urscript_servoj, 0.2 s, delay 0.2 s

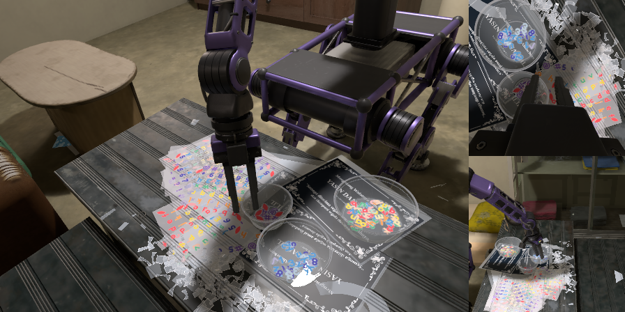R joints 6 93 28 52 -28 29 -35, 665 119 100, 18 22 -96, 76 -65 -1, 24. Torso joints 41. Camera 939 436 568, -49 -59 -64, -69 71 -12
servoj([0.1115, 1.6236, 0.4802, 0.9035, -0.4926, 0.5095, -0.6196])
rq_move(177)
set_torso([0.041])

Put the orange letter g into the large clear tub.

servoj([0.1001, 1.6473, 0.4783, 0.8740, -0.4940, 0.5023, -0.6219])
